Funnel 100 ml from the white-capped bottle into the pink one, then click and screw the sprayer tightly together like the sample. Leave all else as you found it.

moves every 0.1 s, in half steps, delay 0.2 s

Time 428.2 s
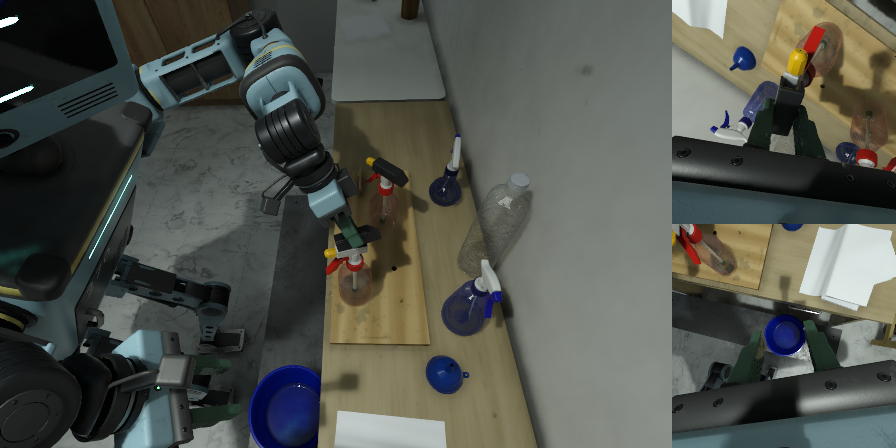C555 R456617274546587519539500408044e399593198 L497628334542587475485534593022e455586423

L500504496526496505500
L501504497528496506500
L501504497529496507500
L502504499525496509500
L500504500519498509500
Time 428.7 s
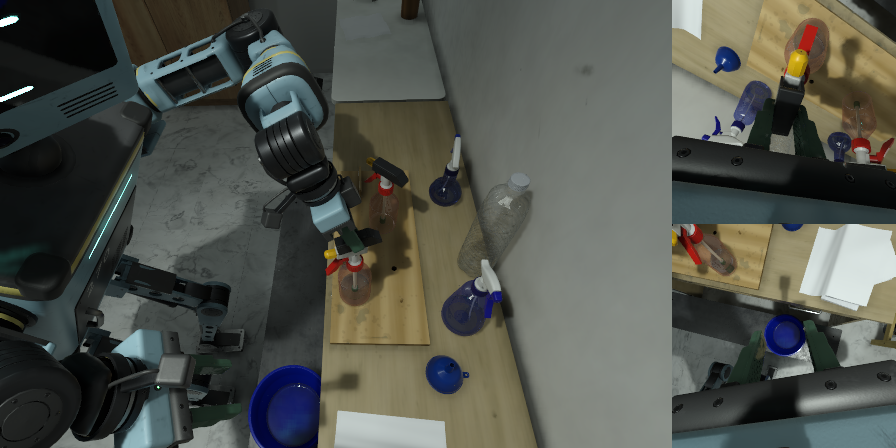C555 R456617274546587519539500408044e399593198 L497628333538592492482516597022e456582412

L501506502507498512500
L501510502500500515500
L501512502495500515500
L501510502496500512500
L498506501499500507500
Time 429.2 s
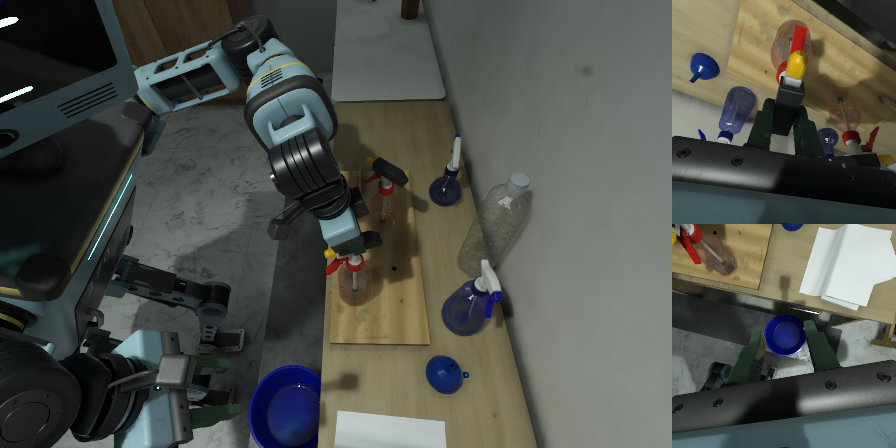C555 R456617274546587519539500408044e399593198 L497630333528596506479500598022e456581404

L496504500
L496504500
hold
hold
hold
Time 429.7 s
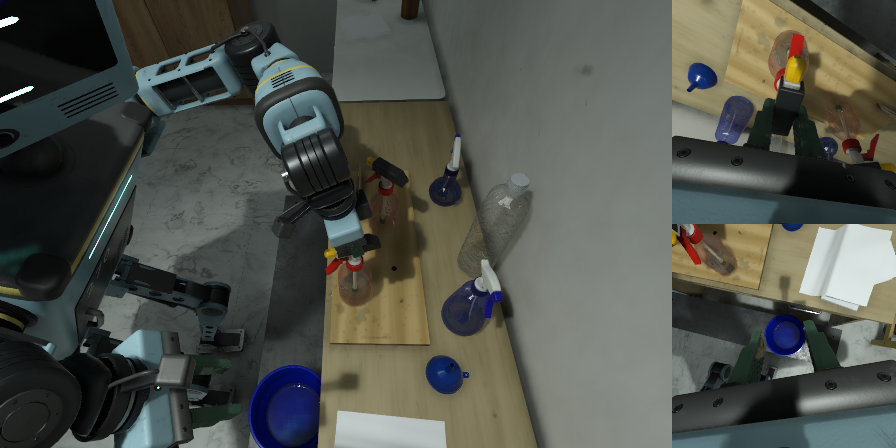C555 R456617274546587519539500408044e399593198 L497632334523597504479501598022e457583404

hold
L500506500
L498512501
L498516501
L500518500
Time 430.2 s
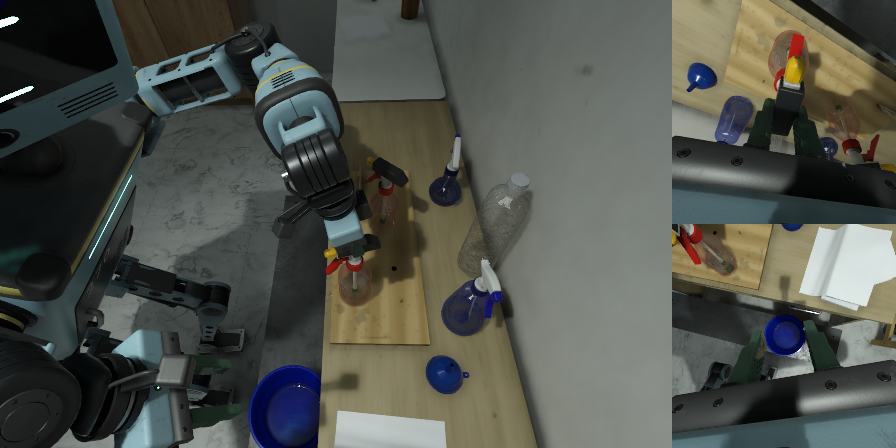C555 R456617274546587519539500408044e399593198 L497632334523597504479501598022e457583404

L501520502501500502500
hold
hold
hold
hold
